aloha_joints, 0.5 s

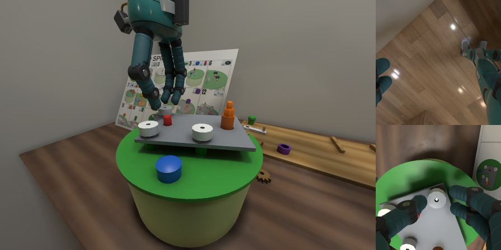R joints 98 46 -69 103 98 -93 121, 421 -56 169, -1 1 -100, 73 -68 -2, 26, tips 0 -22 146, 12 21 146, -12 21 147. L joints 90 128 -55 127 -56 101 -63, 233 419 302, 1 0 -100, -1 -100 0, 112, tips 0 65 146, 12 -64 147, -12 -64 147. Torso joints 478. Base. Head -18 24. Camera 196 -29 216, 87 -28 -41, -31 -95 0
[1.575, 2.228, -0.969, 2.210, -0.974, 1.761, -1.105, 0.89, 0.000, 0.065, 0.146, 0.012, -0.064, 0.147, -0.012, -0.064, 0.147, 1.717, 0.799, -1.211, 1.800, 1.717, -1.618, 2.119, 0.21, 0.000, -0.022, 0.146, 0.012, 0.021, 0.146, -0.012, 0.021, 0.147, 0.478, 0.000, 0.000, 0.000, -0.316, 0.421]

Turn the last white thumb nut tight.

[1.577, 2.231, -0.966, 2.211, -0.972, 1.763, -1.106, 0.89, 0.000, 0.066, 0.146, 0.012, -0.064, 0.147, -0.012, -0.065, 0.147, 1.696, 0.797, -1.176, 1.812, 1.696, -1.646, 0.947, 0.20, 0.000, -0.022, 0.146, 0.012, 0.021, 0.146, -0.012, 0.022, 0.147, 0.477, 0.000, 0.000, 0.000, -0.315, 0.421]
